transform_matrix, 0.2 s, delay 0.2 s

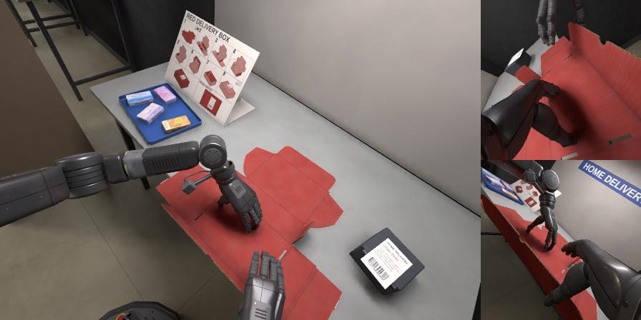R 430 -111 75, 40 24 -89, 76 46 46, 96, tips 15 -12 123, 21 106 124, 4 106 126, -13 107 122, -28 104 102. L 534 44 15, 1 -2 -100, -10 99 -3, 96, tips 15 10 122, 21 -106 124, 4 -107 125, -13 -107 122, -28 -104 102. Base. Camera 295 -118 635, 50 38 -78, 71 -70 11
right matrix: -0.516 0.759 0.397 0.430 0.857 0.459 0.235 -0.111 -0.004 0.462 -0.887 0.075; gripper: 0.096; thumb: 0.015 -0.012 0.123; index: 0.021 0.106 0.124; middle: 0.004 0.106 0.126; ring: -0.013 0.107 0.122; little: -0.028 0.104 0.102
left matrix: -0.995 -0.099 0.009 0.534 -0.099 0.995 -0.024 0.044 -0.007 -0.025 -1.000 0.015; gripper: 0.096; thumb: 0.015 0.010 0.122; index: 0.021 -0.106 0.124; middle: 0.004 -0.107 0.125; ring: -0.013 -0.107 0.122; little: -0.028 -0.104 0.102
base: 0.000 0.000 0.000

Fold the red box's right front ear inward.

right matrix: -0.523 0.743 0.418 0.445 0.853 0.453 0.260 -0.159 0.004 0.492 -0.870 0.072
left matrix: -0.995 -0.096 -0.003 0.532 -0.096 0.995 -0.002 0.046 0.003 -0.001 -1.000 0.008; gripper: 0.085; thumb: 0.016 0.008 0.124; middle: 0.006 -0.096 0.126
